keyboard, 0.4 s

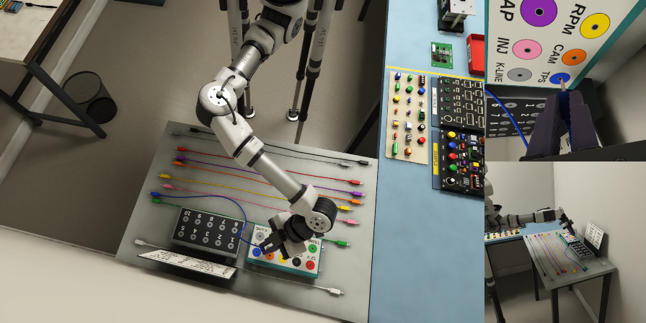R 22 865 106, -57 79 -24, 35 -3 -94, 11. Base. Camera 952, -5 92 40, 100 5 0

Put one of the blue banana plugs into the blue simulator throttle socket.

> a13 f3 s5 q1 j4 x11
